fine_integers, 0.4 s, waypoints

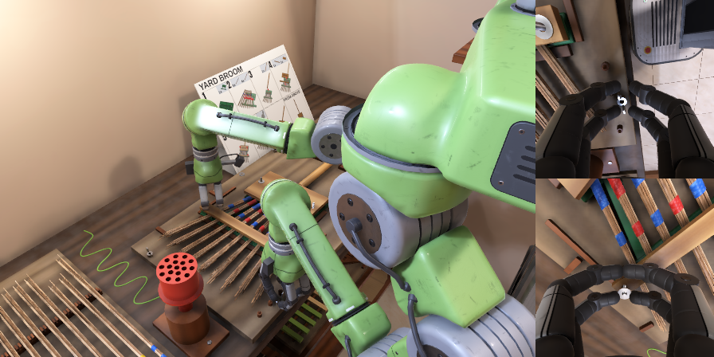R 610 25 57, 0 0 -100, -77 64 0, 0, tips 18 -8 130, 18 5 130, -18 13 131, -18 -14 131. L 292 127 40, 0 0 -100, -99 17 0, 9, tips 18 12 147, 18 -13 147, -18 -12 146, -18 13 147. Base. Camera -34 554 748, 52 -61 -60, -77 -64 -2
61019,2547,5683,-13336,28432,-32,0,1847,-789,12991,1842,492,12994,-1842,1290,13059,-1842,-1416,13067,29230,12689,3959,20217,-24017,41,905,1805,1244,14681,1842,-1262,14650,-1842,-1229,14638,-1842,1268,14669,0,0,0

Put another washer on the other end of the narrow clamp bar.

61090,2600,4504,-13337,28421,-29,52,1847,-621,12924,1842,268,12825,-1842,892,12857,-1842,-1013,12865,29264,12699,3943,20216,-24014,38,890,1800,1241,14685,1842,-1291,14688,-1842,-1205,14722,-1842,1201,14708,9,-6,0
